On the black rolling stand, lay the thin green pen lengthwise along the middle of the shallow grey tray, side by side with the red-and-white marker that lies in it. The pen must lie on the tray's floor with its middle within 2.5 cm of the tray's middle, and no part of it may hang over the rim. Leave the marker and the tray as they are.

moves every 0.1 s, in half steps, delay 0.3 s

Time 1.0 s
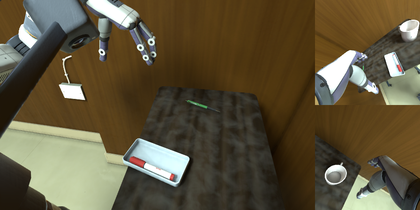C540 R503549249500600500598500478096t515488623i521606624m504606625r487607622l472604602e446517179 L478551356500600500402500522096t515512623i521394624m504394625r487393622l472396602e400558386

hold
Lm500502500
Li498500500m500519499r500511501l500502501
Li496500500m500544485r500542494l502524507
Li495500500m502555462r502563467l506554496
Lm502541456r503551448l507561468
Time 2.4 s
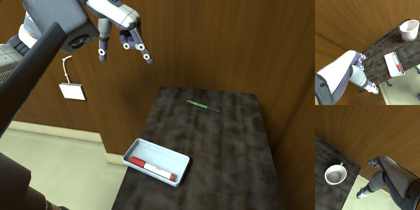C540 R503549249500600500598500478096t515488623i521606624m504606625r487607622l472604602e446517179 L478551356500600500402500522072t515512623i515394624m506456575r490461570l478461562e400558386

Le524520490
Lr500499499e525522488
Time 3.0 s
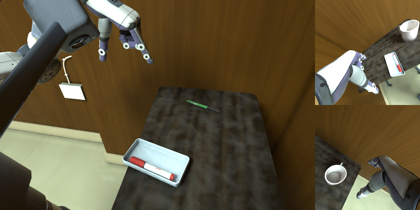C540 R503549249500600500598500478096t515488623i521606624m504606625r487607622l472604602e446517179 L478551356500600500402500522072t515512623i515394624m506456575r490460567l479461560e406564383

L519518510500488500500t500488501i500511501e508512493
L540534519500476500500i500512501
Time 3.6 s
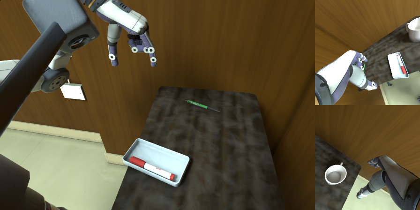C540 R503549249500600500598500478096t515488623i521606624m504606625r487607622l472604602e446517179 L484556358500600500401500511054t515501624i516407625m506456575r490460566l479461560e412570379

L572570535501464498500t501490488i501510494
L570570535501464498500t501487493i501510498
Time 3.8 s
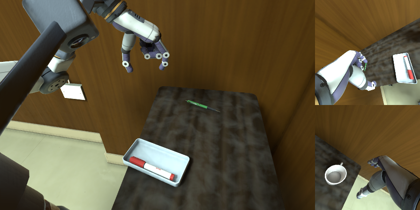C540 R503549249500600500598500478096t515488623i521606624m504606625r487607622l472604602e446517179 L491563362499600499400499498042t515494621i516417618m506456575r490460566l479461560e411571379

L571570534501464498500i501506499
L571572534501464498500t500496499i501505500
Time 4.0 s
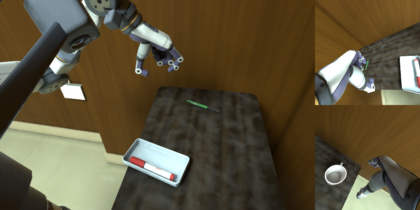C540 R503549249500600500598500478096t515488623i521606624m504606625r487607622l472604602e446517179 L498570365499600499401499486031t516486611i516424608m506456575r490460566l479461560e411571379

L571572534501464498500
L570572535501464498500t500501500i500502500
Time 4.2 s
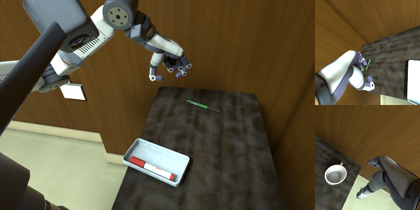C540 R503549249500600500598500478096t515488623i521606624m504606625r487607622l472604602e446517179 L506577369499600499404499473021t517479607i517430608m506456575r490460566l479461560e412571379

L569572533501466498500t501498500
L567574532501466498500t501497500
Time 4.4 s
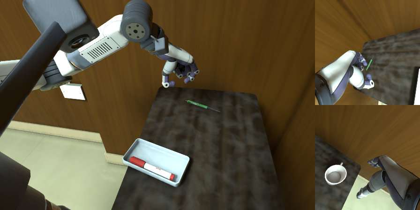C540 R503549249500600500598500478096t515488623i521606624m504606625r487607622l472604602e446517179 L513585373499600500408499461017t517476606i517432608m506456575r490460566l479461560e415570379

L567576532501464498500t500500499i500501500
L567574532501464498500t500498499i501503499m500500498r500500498l500500499
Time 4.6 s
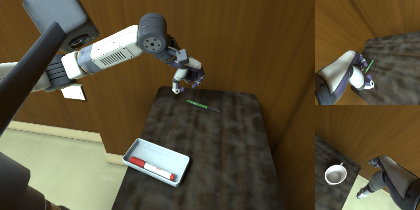C540 R503549249500600500598500478096t515488623i521606624m504606625r487607622l472604602e446517179 L520592376499600500414499450017t517477607i517433608m506456575r490460566l479461560e420570377

L562568529502464496500t500499500i500501500m500500499r500500499l500501500
L553560524502466496500t500498500i500502499l500500499
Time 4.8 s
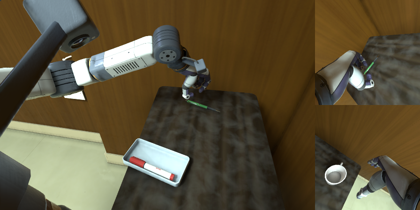C540 R503549249500600500598500478096t515488623i521606624m504606625r487607622l472604602e446517179 L527600380499600499421499439015t517475606i517433608m506456575r490460566l479461560e426573372

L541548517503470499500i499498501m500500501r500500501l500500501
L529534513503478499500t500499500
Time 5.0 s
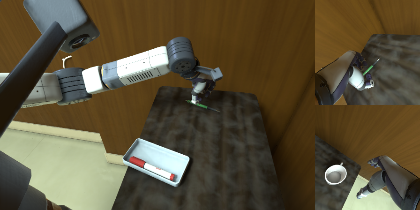C540 R503549249500600500598500478096t515488623i521606624m504606625r487607622l472604602e446517179 L534608383499600499429499429014t517474606i518435607m506456573r490460566l479461559e433576366

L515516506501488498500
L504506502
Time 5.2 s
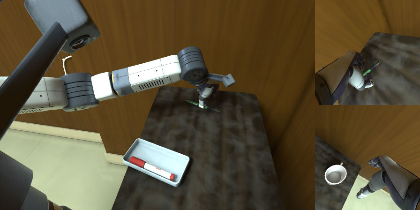C540 R504549249500600500598500478096t515488623i521606624m504606625r487607622l472604602e446517179 L539614385500600499438499421013t517473606i518435607m506456573r490460565l479461559e440577360

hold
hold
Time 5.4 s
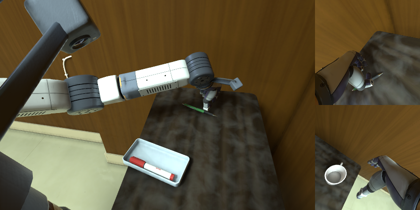C540 R504549249500600500598500478096t515488623i521606624m504606625r487607622l472604602e446517179 L542617387500600500444500417013t517473606i517433608m506456574r490460566l478461560e445577356

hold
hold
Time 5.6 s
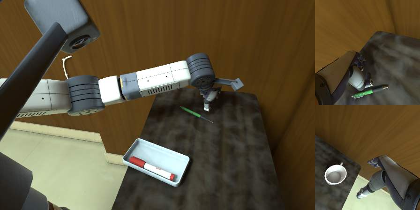C540 R503549249500600500598500478096t515488623i521606624m504606625r487607622l472604602e446517179 L542617387500600500444500417013t517472606i517433608m506456574r490460566l478461560e445577355

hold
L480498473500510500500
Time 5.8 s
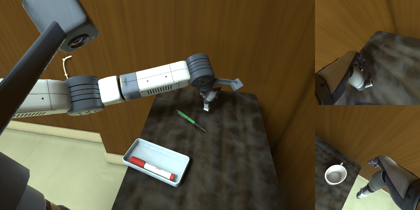C540 R503549249500600500598500478096t515488623i521606624m504606625r487607622l472604602e446517179 L542617387500600500444500417013t517472606i517433608m506456574r490460566l478461560e445577355

L457496445500522500500
L439494424500532500500
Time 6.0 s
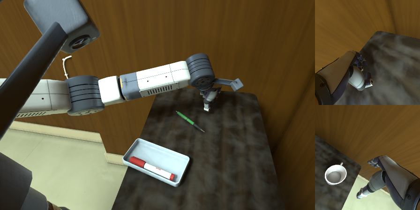C540 R504549249500600500598500478096t515488623i521606624m504606625r487607622l472604602e446517179 L542617387500600500444500417013t517472606i517433608m506456574r490460566l478461560e445577355

L435492419500534500500
L443500428499530502500
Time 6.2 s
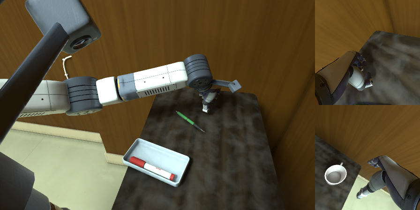C540 R504549249500600500598500478096t515488623i521606624m504606625r487607622l472604602e446517179 L539617383500600500440500420013t517472606i517433608m506456574r490460566l478461560e443578357

L458508448499524502500
L479508472497514501500
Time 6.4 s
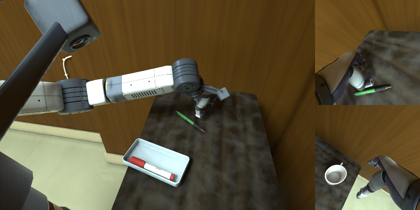C540 R503549249500600500598500478096t515488623i521606624m504606625r487607622l472604602e446517179 L533616375501600501431501427013t517472606i517433608m506456574r490460566l478461560e435582361

hold
hold
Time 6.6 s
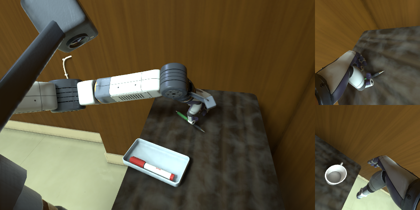C540 R503549249500600500598500478096t515488623i521606624m504606625r487607622l472604602e446517179 L528616369501600501426501433013t517472606i517433608m506456574r490460566l478461560e428583365

hold
L500516500
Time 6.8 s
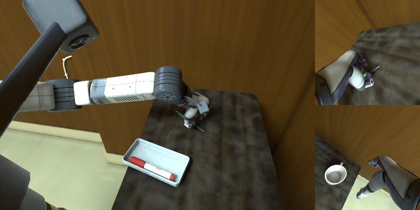C540 R503549249500600500598500478096t515488623i521606624m504606625r487607622l472604602e446517179 L525617366501600500422501438013t517472606i517433608m506456574r490460566l478461560e425584367

L500532500
L500536500
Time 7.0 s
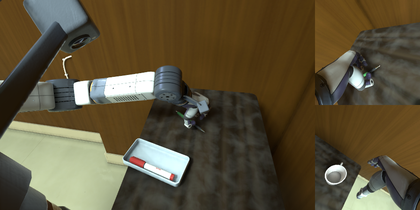C540 R503549249500600500598500478096t515488623i521606624m504606625r487607622l472604602e446517179 L525617366501600500422500438013t517472606i517433608m506456574r490460566l478461560e425584367

L500524500e498502499
L500512500
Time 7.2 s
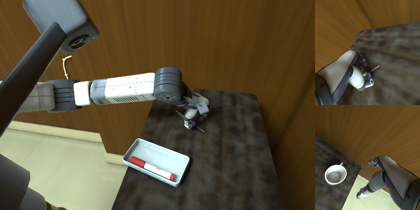C540 R503549249500600500598500478096t515488623i521606624m504606625r487607622l472604602e446517179 L525619366501600500422500438013t517472606i517433608m506456574r490460566l478461560e425584366

hold
hold
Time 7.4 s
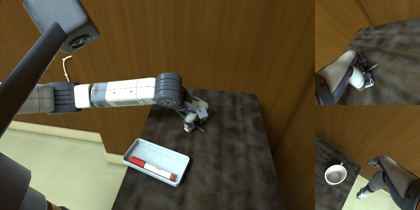C540 R503549249500600500598500478096t515488623i521606624m504606625r487607622l472604602e446517179 L525623366500600500422500438013t517472606i517433608m506456574r490460566l478461560e424585366

hold
hold
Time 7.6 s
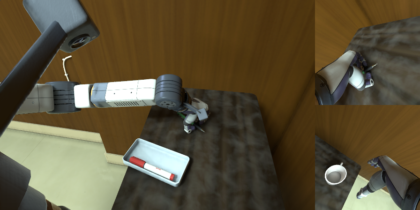C540 R503549249500600500598500478096t515488623i521606624m504606625r487607622l472604602e446517179 L525623366501600500422500438013t517472606i517433608m506456574r490460566l478461560e424585366

Lt500495500i501505500
hold
Li500505500
Li500505500
Li500505500
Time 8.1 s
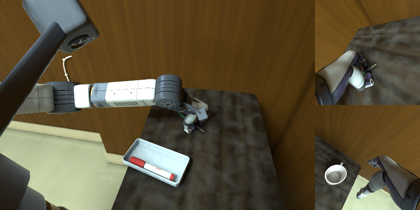C540 R503549249500600500598500478096t515488623i521606624m504606625r487607622l472604602e446517179 L525623366501600500422500438012t517472606i517434608m506456574r490460566l478461560e424585366

Lt500499500i500505500
L500502500t500497500i500505500
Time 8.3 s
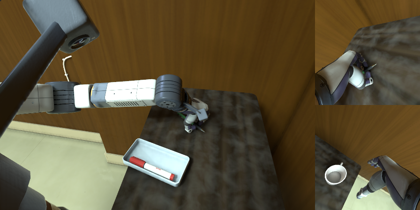C540 R503549249500600500598500478096t515488623i521606624m504606625r487607622l472604602e446517179 L525623366501600500422500438006t517468606i518438608m506456574r490460566l478461560e424585366

Lt500496500i500505500
Li500505500
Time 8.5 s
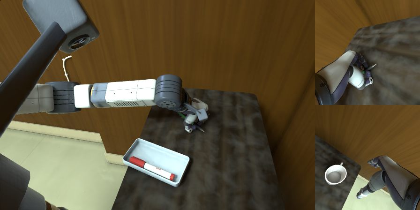C540 R503549249500600500598500478096t515488623i521606624m504606625r487607622l472604602e446517179 L525623366501600500422500438004t517467606i518441608m506456574r490460566l478461560e424585366

Lt500500499i500501499r500500499l500500499
Lt501498498i501503498m500500497r500500497l501500497
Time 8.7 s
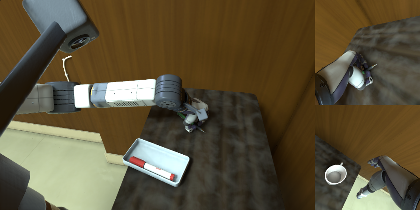C540 R503549249500600500598500478096t515488623i521606624m504606625r487607622l472604602e446517179 L525623366501600500422500438002t517466606i518443608m506456574r490460566l478461560e424585366

hold
L500500500t501496499m500500497r500500497l501500497
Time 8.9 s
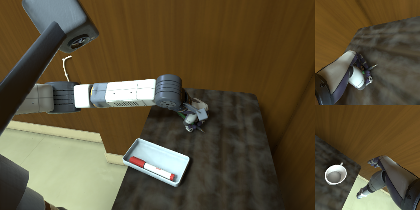C540 R503549249500600500598500478096t515488623i521606624m504606625r487607622l472604602e446517179 L525623366501600500422500438000t517465607i519445608m506456574r490460566l478461560e424585366

L500494500t500496499i500503499m500500497r500500497l500500498
L500486500m500500497l500500498
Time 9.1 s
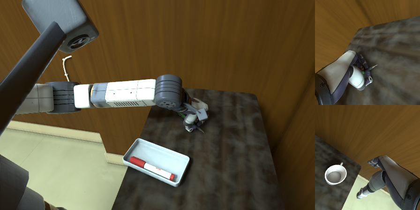C540 R503549249500600500598500478096t515488623i521606624m504606625r487607622l472604602e446517179 L525623366501600500422500438000t517466606i519445607m506456573r490460565l479461559e424585366

L500474500i500504498m500500497r500500497l500499498
L500464500i501504498m500500497l501499498
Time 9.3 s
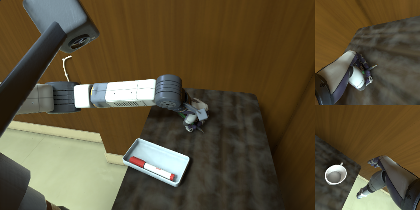C540 R503549249500600500598500478096t515488623i521606624m504606625r487607622l472604602e446517179 L525623366501600500422500438000t518465606i519445607m506456571r490460563l479461557e424585366

L500454500
L500448500m500500497r500499498l500499498
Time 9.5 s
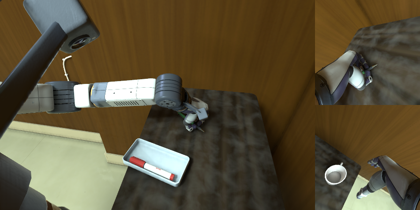C540 R503549249500600500598500478096t515488623i521606624m504606625r487607622l472604602e446517179 L525622366501600500422500438000t517465606i519445608m506456569r490460561l479461556e424585366

L500464500
hold
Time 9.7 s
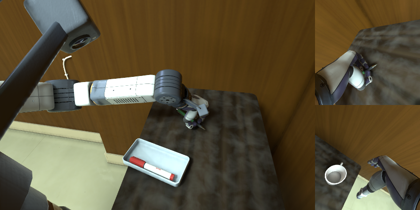C540 R503549249500600500598500478096t515488623i521606624m504606625r487607622l472604602e446517179 L525619366501600500422500438000t517465606i519445608m506456567r490460560l479460554e424584367

Lm500499500r500499499
hold
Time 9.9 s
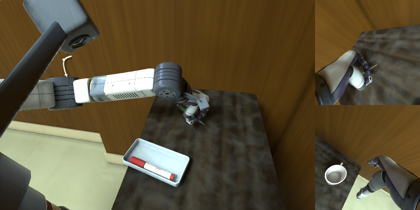C540 R503549249500600500598500478096t515488623i521606624m504606625r487607622l472604602e446517179 L525613366501600500422500438000t517465606i519445608m506456566r490460559l479459553e425582367

L499500497
L487492482500492500500
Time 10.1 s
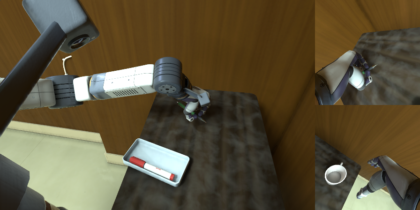C540 R503549249500600500598500478096t515488623i521606624m504606625r487607622l472604602e446517179 L525612366501600500422500438000t517465606i519445608m506456564r490459558l478459552e426581368

L473484465498486499500
L459480446495480497500
L450480432495478497500
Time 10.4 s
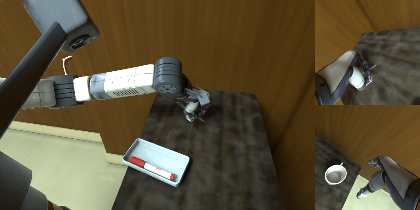C540 R503549249500600500598500478096t515488623i521606624m504606625r487607622l472604602e446517179 L525612366501600500422500438000t517465606i519445608m506455565r490458558l478459552e426581368

L445486425496478498500
L443492424496476498500e497522485
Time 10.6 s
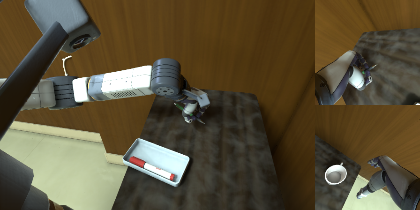C540 R504549249500600500598500478096t515488623i521606624m504606625r487607622l472604602e446517179 L523610362501600499425500434000t517465606i519445608m506455565r490458557l478459552e425582367

L443500424495476497500
L445506425496476495500
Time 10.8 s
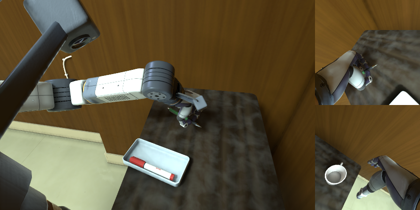C540 R503549249500600500598500478096t515488623i521606624m504606625r487607622l472604602e446517179 L517608355503600497431500428000t517465606i519445608m506455565r490458557l478459552e424584367

L450516432497478496500
L455524439496478498500
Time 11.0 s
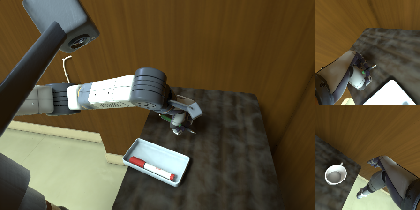C540 R503549249500600500598500478096t515488623i521606624m504606625r487607622l472604602e446517179 L512607347504600497437500422000t517465606i519445608m506455565r490458557l478459552e423587365

L467526455496480498500
L479524471498486499500e497516485
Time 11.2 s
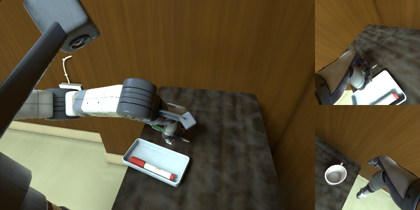C540 R503549249500600500598500478096t515488623i521606624m504606625r487607622l472604602e446517179 L506607339507600495444500417000t517465606i519445608m506455565r490458557l478459552e423590362

L490516485498492499500e499504497
hold
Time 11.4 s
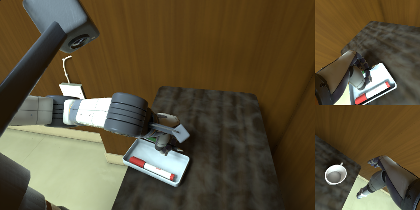C540 R503549249500600500598500478096t515488623i521606624m504606625r487607622l472604602e446517179 L501609333509599495451500413000t517465606i519445608m506455565r490458557l478459552e422594359

hold
L500500500
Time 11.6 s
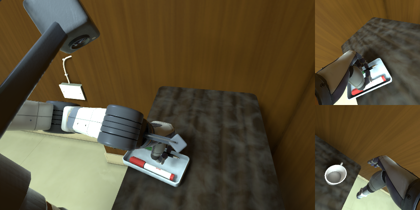C540 R503549249500600500598500478096t515488623i521606624m504606625r487607622l472604602e446517179 L499612329510599495456500410000t517465606i519445608m506455565r490458557l478459552e422596357

L500504500
L500516500
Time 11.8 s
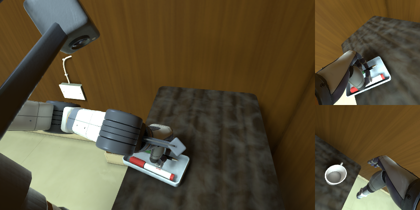C540 R503549249500600500598500478096t515488623i521606624m504606625r487607622l472604602e446517179 L498613329510599494457499410000t517465606i519445608m506455565r490458557l478459552e422596357

L502528501500498500500
L502528501
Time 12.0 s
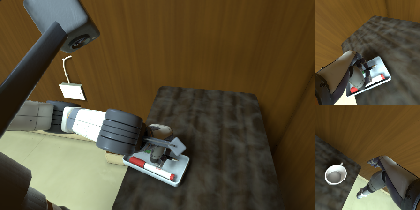C540 R503549249500600500598500478096t515488623i521606624m504606625r487607622l472604602e446517179 L498613329510599494457499410000t517465606i519445608m506455565r490458557l478459552e422596357

L500518500
L498508499
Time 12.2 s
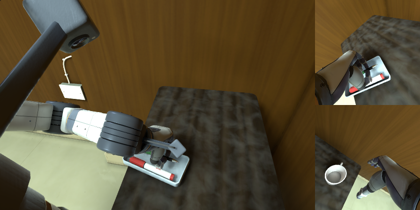C540 R503549249500600500598500478096t515488623i521606624m504606625r487607622l472604602e446517179 L498615329510599494457499410000t517465606i519445608m506455565r490458557l478459552e421597357

hold
hold
